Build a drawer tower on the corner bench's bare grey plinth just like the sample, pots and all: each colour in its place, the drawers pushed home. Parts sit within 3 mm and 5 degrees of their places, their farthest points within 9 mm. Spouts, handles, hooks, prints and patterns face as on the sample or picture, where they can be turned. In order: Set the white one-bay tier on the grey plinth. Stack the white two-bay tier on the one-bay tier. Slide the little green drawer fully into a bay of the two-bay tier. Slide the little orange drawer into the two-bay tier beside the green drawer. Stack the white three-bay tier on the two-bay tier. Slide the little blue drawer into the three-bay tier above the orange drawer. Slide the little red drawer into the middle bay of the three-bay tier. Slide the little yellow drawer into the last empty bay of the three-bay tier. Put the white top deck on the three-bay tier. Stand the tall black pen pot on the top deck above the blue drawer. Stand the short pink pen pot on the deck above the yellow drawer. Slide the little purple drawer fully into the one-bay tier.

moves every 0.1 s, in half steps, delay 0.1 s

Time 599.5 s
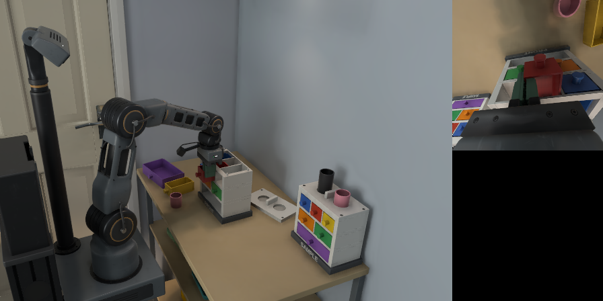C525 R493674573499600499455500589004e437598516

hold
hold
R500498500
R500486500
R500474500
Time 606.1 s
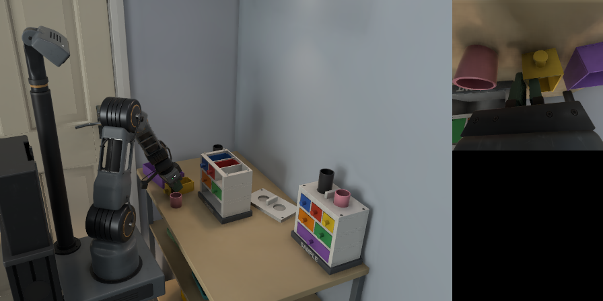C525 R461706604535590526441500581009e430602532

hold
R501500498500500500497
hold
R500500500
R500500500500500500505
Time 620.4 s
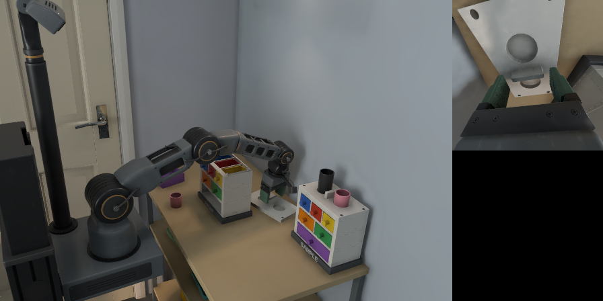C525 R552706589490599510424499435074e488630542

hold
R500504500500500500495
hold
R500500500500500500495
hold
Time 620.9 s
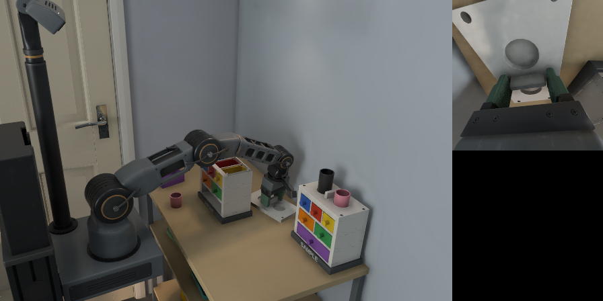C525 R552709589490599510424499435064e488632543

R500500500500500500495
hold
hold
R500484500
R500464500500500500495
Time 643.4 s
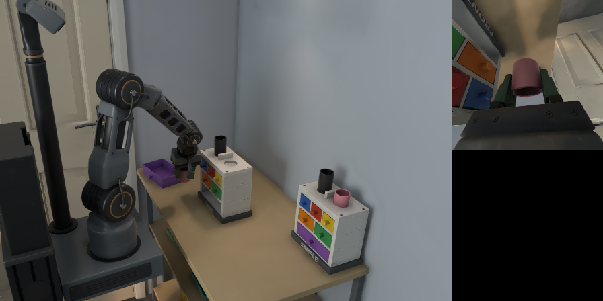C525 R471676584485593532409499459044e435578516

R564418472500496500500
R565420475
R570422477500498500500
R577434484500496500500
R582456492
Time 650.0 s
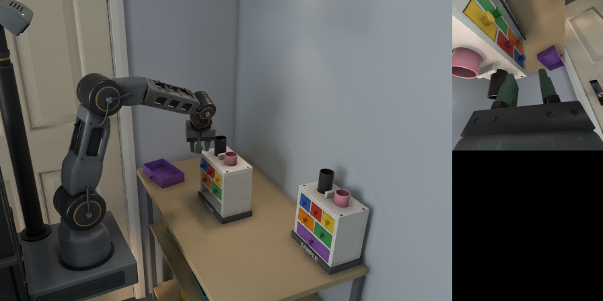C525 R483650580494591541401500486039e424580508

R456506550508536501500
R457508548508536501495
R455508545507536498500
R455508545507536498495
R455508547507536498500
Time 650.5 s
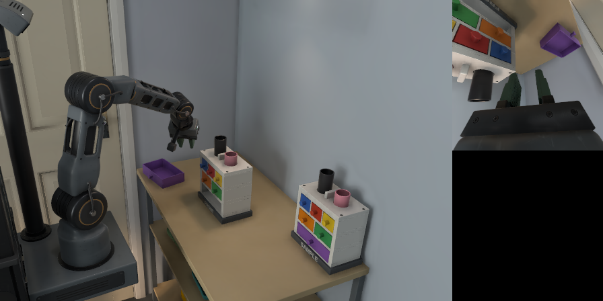C525 R472652593509588546402500519029e417578507

R457508548507538498500
R457508548507538498500
R455508545508538496500
R455508545508536496500
R455508545508536496500
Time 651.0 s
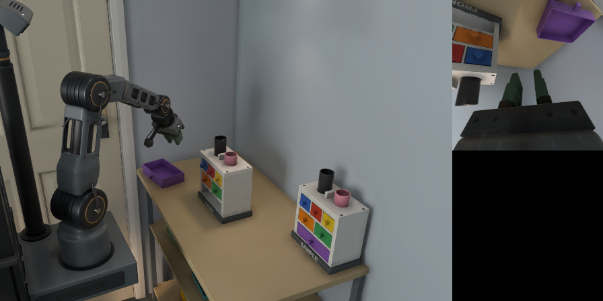C525 R460654605527585546413501550024e414579511

R458508544506538496500
R459508542506536496500
R462506539506532496500
R472504528505526498500
R482502519503518499500
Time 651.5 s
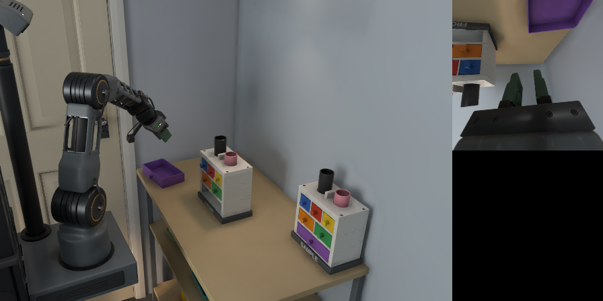C525 R449656617544581539433501574024e412581521

R491502507
hold
hold
hold
R502500501
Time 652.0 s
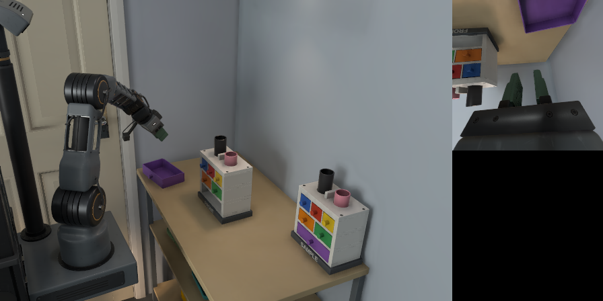C525 R446657619547580536439500579024e411583524

R502506501e500508500
R500520500e500520500
R500534500e500534500
R500544500e500542500
R500554500e501546503
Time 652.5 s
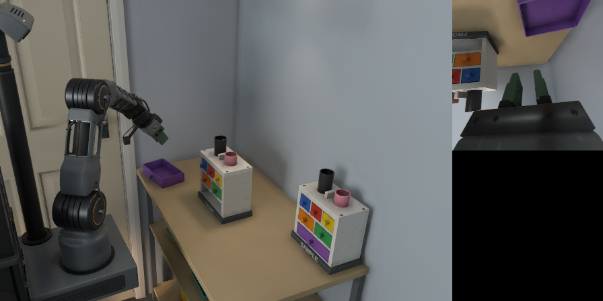C525 R447662619547580536439500579024e411586524

R500554500e500546504
R500548500e499544502
R500542500e500542500
R500542500e500542500
R500542500e500542500
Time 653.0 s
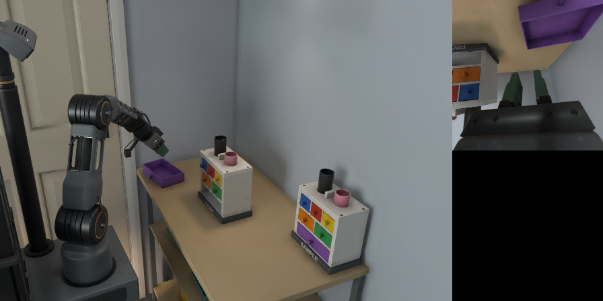C525 R447675619547580536439500579024e411598525

R500540500e501542498
R500540500e499542497
R500540500e499542497
R500542500e500542500
R500540500e500542500
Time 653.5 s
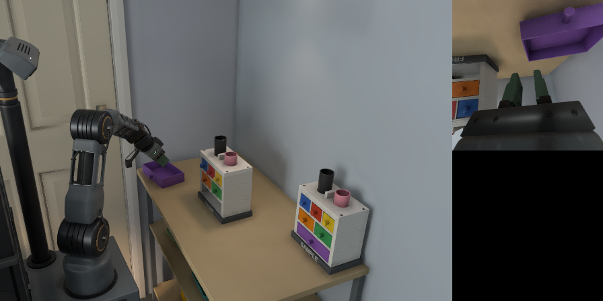C525 R447685619547580536439500579024e411609525

R500534500e499542497
R501522498e498534493
hold
hold
hold
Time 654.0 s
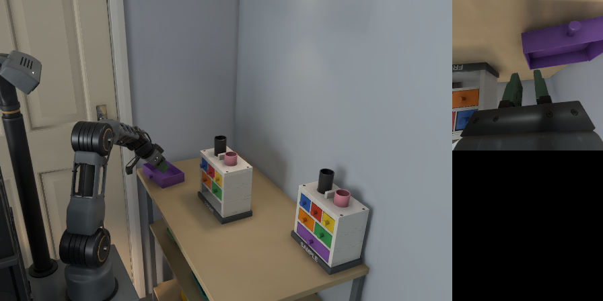C525 R447691619547580536439500579024e411618524

hold
R500502500
R501504503
R508512507
R517524513
R522536517503502499500
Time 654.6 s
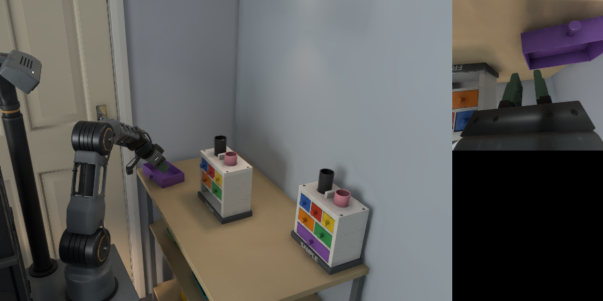C525 R447692620547580536439500579024e411618525

R522540517
R513542511
R507538505500500500495
R502534501
R500526500
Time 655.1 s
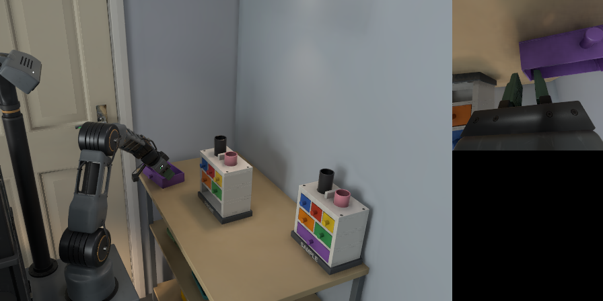C525 R451702623548580537439500580024e413621531

R500514500
R498504499500498500495
hold
R500500500500500500496
hold
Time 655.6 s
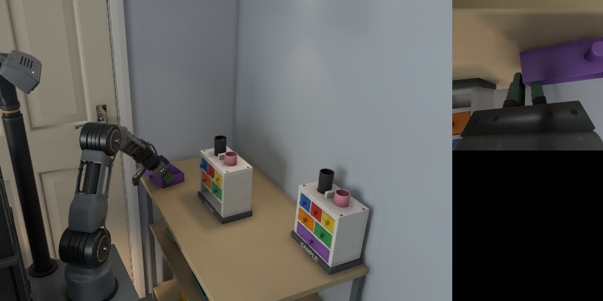C525 R451706623548580537439500579014e414622533

R500500500500500500497
hold
R501500498500500500497
hold
R500496500
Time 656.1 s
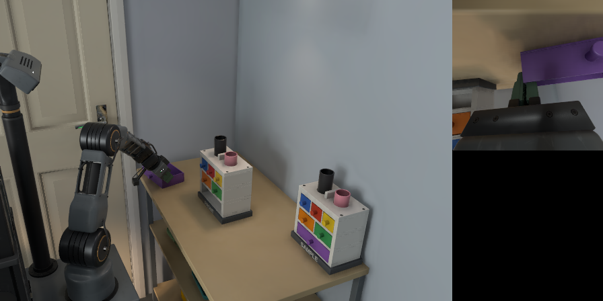C525 R451706623548580537439500579003e414622533

R500482500
R501468498
R501462485500502500505
R501466468
R501480441502504501500
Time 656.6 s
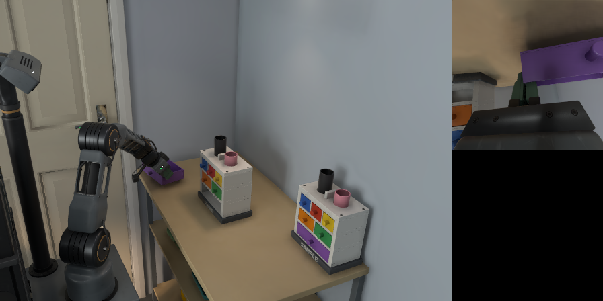C525 R451701622548580536439500579003e413621530

R503492418502506501500
R503500401500506500500
R505500395500508500500
R511500391500508500500
R521500393500508500500
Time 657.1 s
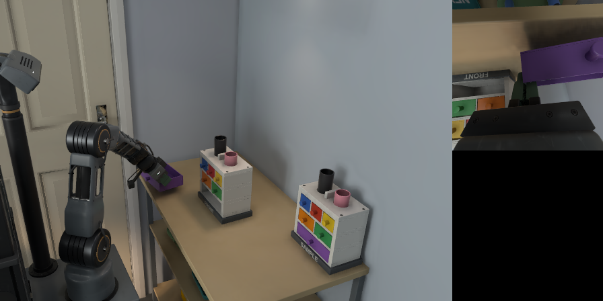C525 R452698601550580535443500582003e411614513

R533502395500508500500
R544502399500510500500
R558500406500510500500
R568498414500508500500
R576500422500508500500
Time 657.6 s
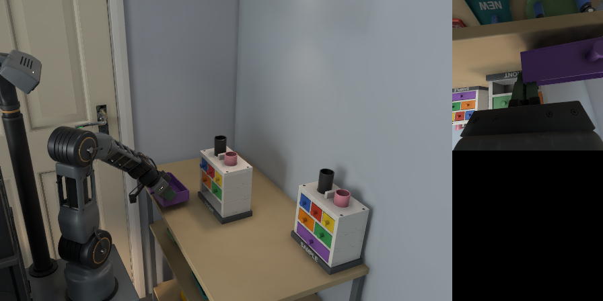C525 R461698574552580531449500586003e407611494

R578500427500508500500
R578498433500508500500
R571498441501506498500
R554498458501504498500
R534498472
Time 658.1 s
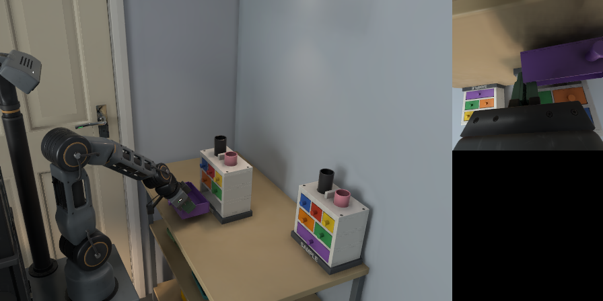C525 R480698556553580528454500589003e404611491

R516498487500502500500
R506498496
hold
hold
R509498505
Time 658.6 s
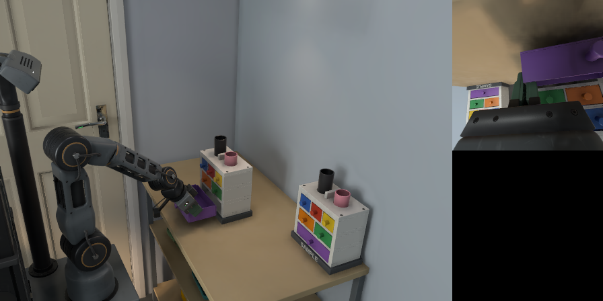C525 R484698552554580527456500590003e405611492

R517498511
R521500512
R521502512
R521502512
R523502513
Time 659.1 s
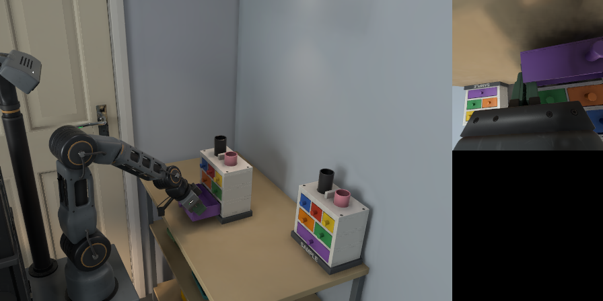C525 R488698554554580527455500590003e408611495

R527500514
R532500516
R534500517
R534500517
R531500514
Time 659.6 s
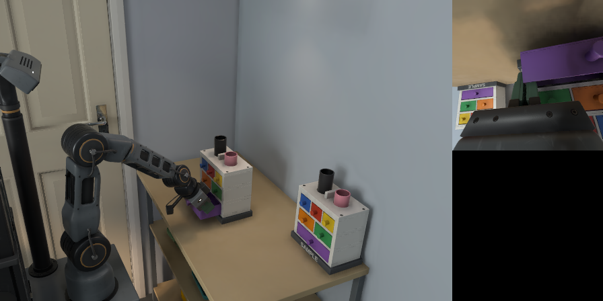C525 R495699558554580527455500589003e414612500

R526500512
R515500506
hold
R502500501
hold
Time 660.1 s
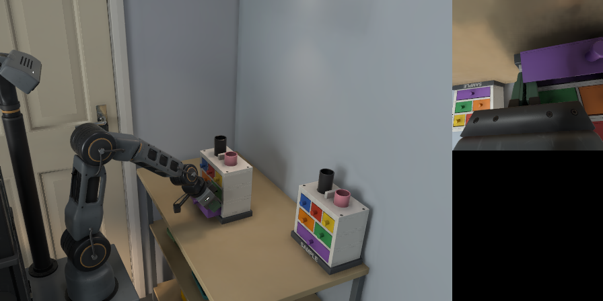C525 R501699560554580527455500589003e418613503

R500500500500500500521
hold
hold
hold
hold
hold
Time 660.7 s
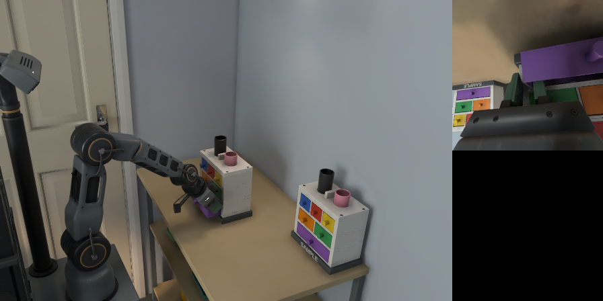C525 R501699560554580527455500589024e418613503

R500498500
R494484498
R489470496
R486460493
R486464493
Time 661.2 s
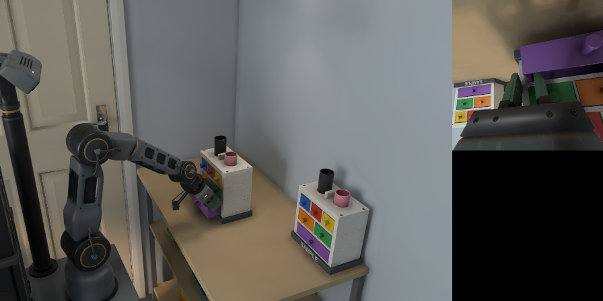C525 R499695560554580527455500589024e416612501

R480478497
R470498501
R449512505
R433518507
R432518515
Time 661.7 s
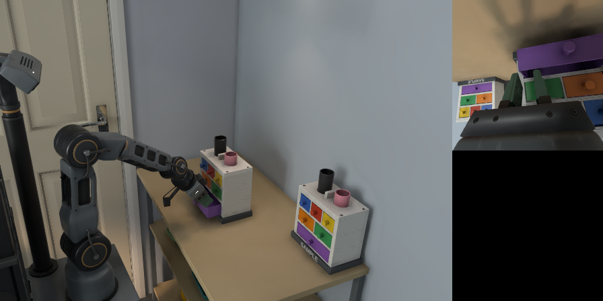C525 R490693560554580527455500589024e410611496

R443518528499500502500
R454518545
R465518555
R479526545
R488534526
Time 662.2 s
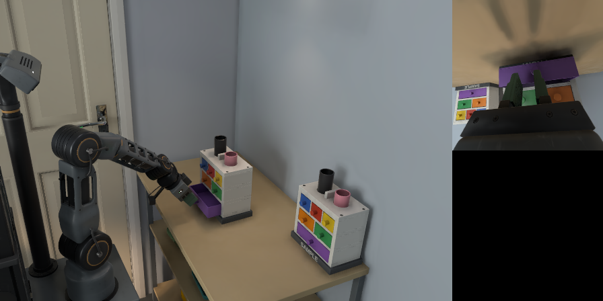C525 R478697570554580527456500590024e409611497

R497538509
R501532503
R511516504
R520500510
R527492514
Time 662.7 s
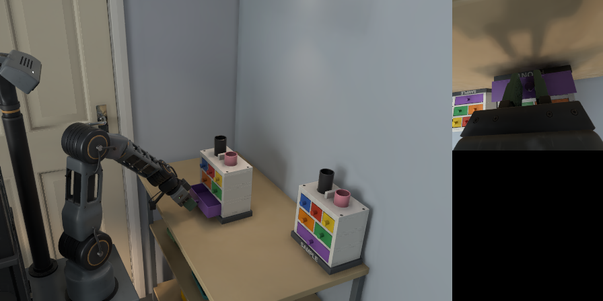C525 R478704572554580527455500589024e413612503

R529490515500500500495
R529494515
R532496516
R532500516500500500495
R532500516
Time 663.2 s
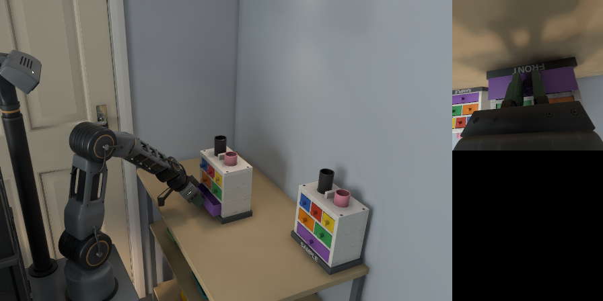C525 R486703576553580527455500590017e417613507

R527500514500500500495
R522500510
R516500508
R514500507501500498510
R509500503501500498504
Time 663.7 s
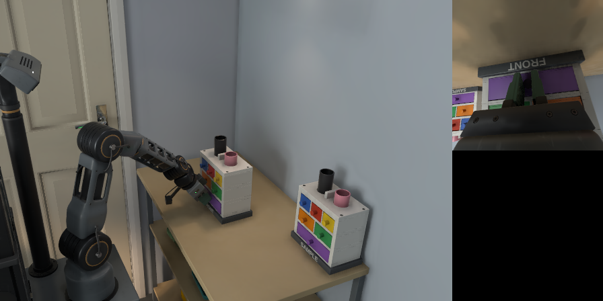C525 R491703579553580527455500589016e420615511

R502500501
R491496497
R478494490
R470492484
R470494483
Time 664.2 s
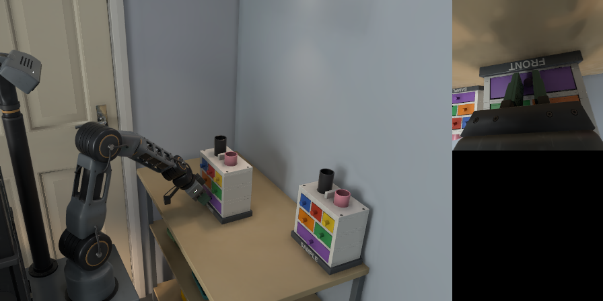C525 R489702578554580527455500589020e419614510

R481496489
hold
hold
hold
R488494493500500500540
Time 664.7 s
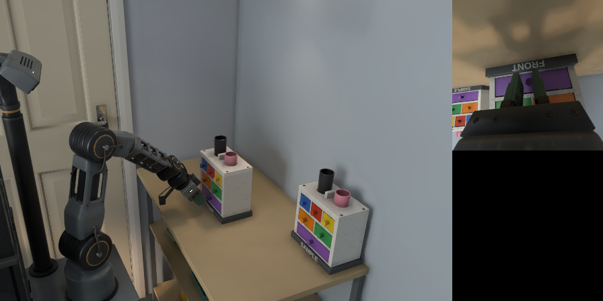C525 R486701576554580527455500589020e417613507

R473486488500500500540
R453474478500500500540
R442468472499500502540
R448470474500500500540
R464480482500500500540
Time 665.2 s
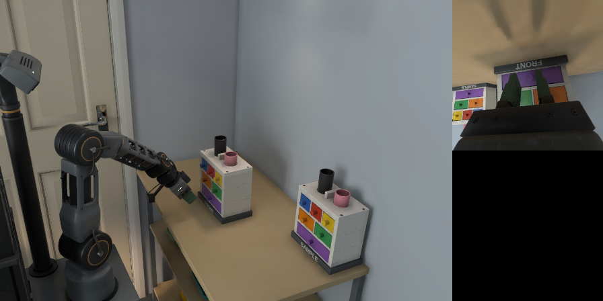C525 R476696571554580527455500589034e410612499

R481490493500500500532
hold
hold
hold
hold
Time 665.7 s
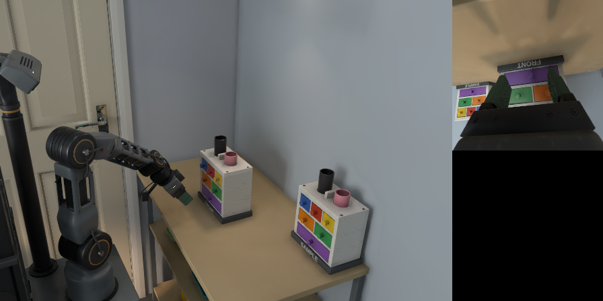C525 R472694570554580527455500589070e407611494

hold
hold
hold
hold
hold
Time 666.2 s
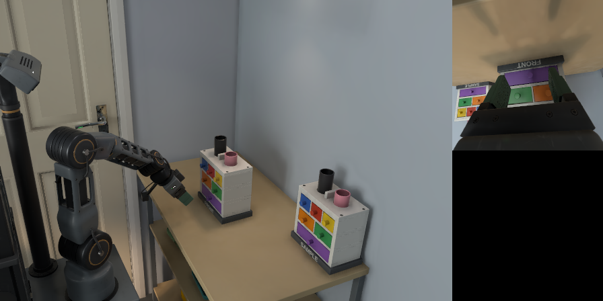C525 R472694570554580527455500589070e407611494

hold
hold
hold
hold
hold
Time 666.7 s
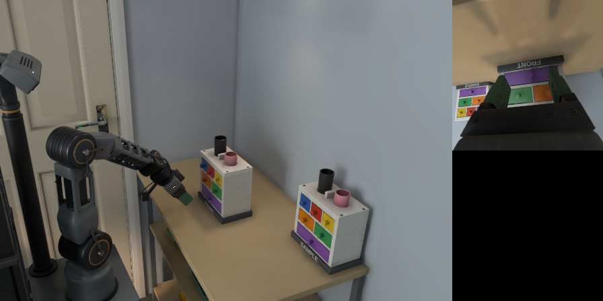C525 R472694570554580527455500589070e407611494

done
